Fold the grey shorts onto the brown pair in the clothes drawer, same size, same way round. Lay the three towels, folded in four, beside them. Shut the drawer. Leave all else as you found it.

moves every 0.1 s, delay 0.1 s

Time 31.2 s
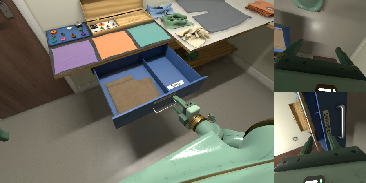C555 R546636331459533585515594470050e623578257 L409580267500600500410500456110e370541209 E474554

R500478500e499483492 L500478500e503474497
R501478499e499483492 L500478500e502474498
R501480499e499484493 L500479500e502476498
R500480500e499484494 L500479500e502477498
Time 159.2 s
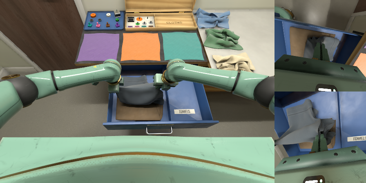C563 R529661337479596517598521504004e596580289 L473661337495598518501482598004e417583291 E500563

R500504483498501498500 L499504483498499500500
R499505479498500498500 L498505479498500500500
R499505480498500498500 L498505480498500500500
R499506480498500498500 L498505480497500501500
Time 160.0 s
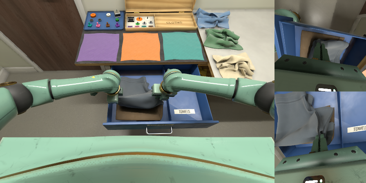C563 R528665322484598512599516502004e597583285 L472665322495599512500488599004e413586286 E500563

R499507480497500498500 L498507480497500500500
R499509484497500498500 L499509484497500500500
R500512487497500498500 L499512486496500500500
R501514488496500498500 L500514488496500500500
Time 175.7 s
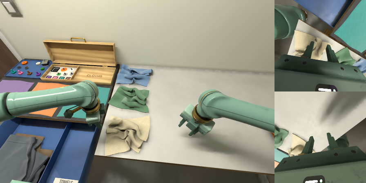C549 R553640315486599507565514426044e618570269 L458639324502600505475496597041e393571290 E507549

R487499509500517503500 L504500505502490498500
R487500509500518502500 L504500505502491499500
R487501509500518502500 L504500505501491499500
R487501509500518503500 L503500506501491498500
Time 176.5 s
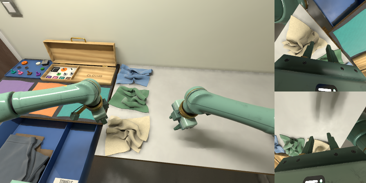C549 R542640323485598513517516403044e610574275 L461639329504599510448494585041e395573291 E507549

R488501508500517503500 L504501505501491498500
R488502508500518502500 L504501505501490498500
R488502507500518502500 L504502504502490498500
R488502507500517503500 L503502504502491499500
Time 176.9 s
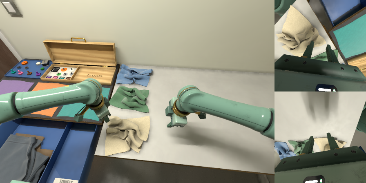C549 R537641326485597517489515402044e605576278 L463640331505599513436494577041e397574291 E507549

R489502507500517503500 L503502504501491499500
R489503507500518502500 L503502505501491498500
R489503507500518502500 L503502505501491498500
R489503507500517502500 L503503504501491498500
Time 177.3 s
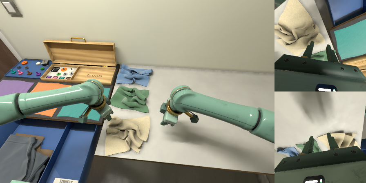C549 R531643330487597520460514409044e600578280 L464641334506599515425494566041e398575292 E507549

R490503507500517503500 L503503504501491498500
R490504506500518503500 L503503504502490499500
R489504506500518502500 L502503504502490499500
R489504506500518502500 L502503504501491498500
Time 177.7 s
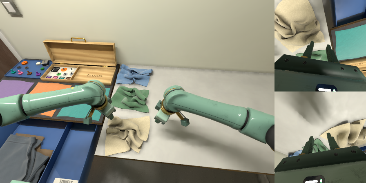C549 R527645333489597523439511421044e594581282 L465643335505598518417495555041e399577292 E507549

R490504506500517503500 L503503505501491498500
R490504506500517503500 L503503504501491499500
R490504506500518502500 L503504504502491499500
R490505506500518502500 L503504504502491498500
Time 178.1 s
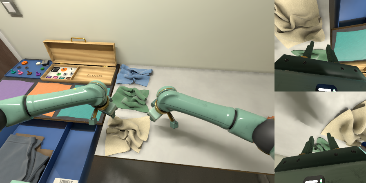C549 R523647335492597525420508440044e588583283 L466645338505598520410496543041e401578292 E507549

R490505506500517503500 L503504504501491498500
R491505505500518503500 L503504504501490498500
R492505505500518502500 L503504504502490499500
R491506505500517502500 L502504503502491499500
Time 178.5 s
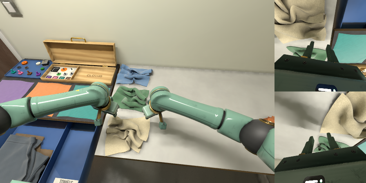C549 R519649338495596526407505464044e581586284 L468647340504597523404497529041e403580292 E507549

R490506505500517503500 L502505503501491498500
R491506505500518503500 L502505504501491498500
R492506505500518502500 L502505504501491499500
R492506505500516502500 L503505503501491499500
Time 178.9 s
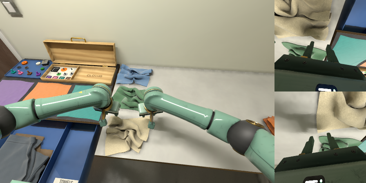C549 R515652340499597526400501490044e574588284 L469649341503597525401499516041e405582292 E507549

R495503503500510501500 L501503502501494499500
hold
hold
L501499499
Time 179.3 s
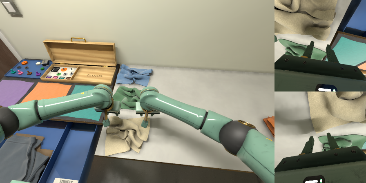C549 R514653341500597526400500499044e571588284 L469650342503597526401500511041e406583292 E507549

hold
R500500499
R500503499 L500503500
R501508500 L499510500498500500500
R501512501 L499515501496500500500
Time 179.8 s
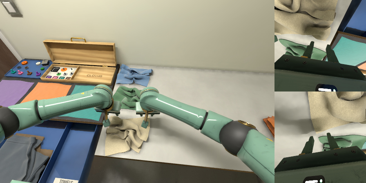C549 R514654341500597526400500499044e571589284 L469651342503597525401500511041e407584292 E507549

R501513501 L499516502496500501500
R501512500 L499516501496500501500
R500512499e498501500 L499516501496500500500
R500513500e497501500 L498516501496500500500
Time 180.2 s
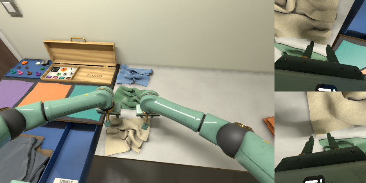C549 R514660341500597526400500499044e569590283 L468659343502598518401500511041e410586293 E507549

R501513500e496502498 L499516501496500500500
R501509500 L499512501
hold
hold
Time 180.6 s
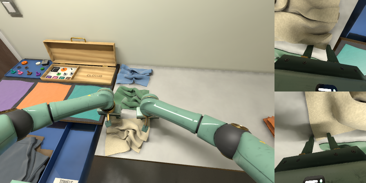C549 R514664342500597526400500499044e568590283 L468664343502599514401501511041e413587293 E507549

R500502500
L499502499499500501500
hold
hold
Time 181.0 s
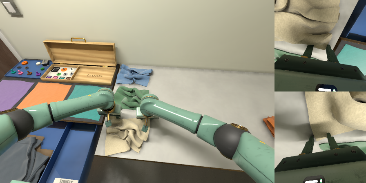C549 R514664342500597526400500499044e568590283 L468664343502599514401500511041e413587293 E507549

R501501500500500500493 L499502499500500500494
hold
hold
hold
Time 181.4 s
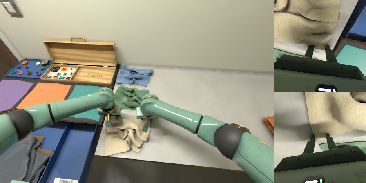C549 R514664342499596526400500499037e568590283 L468664343502599514401500511036e413587293 E507549

R501501500500500500494 L499502499500500500494
hold
hold
hold
R501501500500500499493 L499502499500500501494
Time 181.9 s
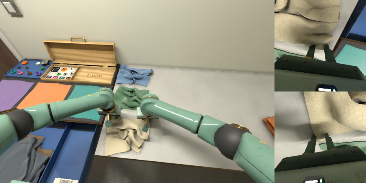C549 R514664342499596526400499499031e568590283 L468664343502599514401501511030e413587293 E507549

hold
hold
R501501499500500500494 L499502500500500500494
hold
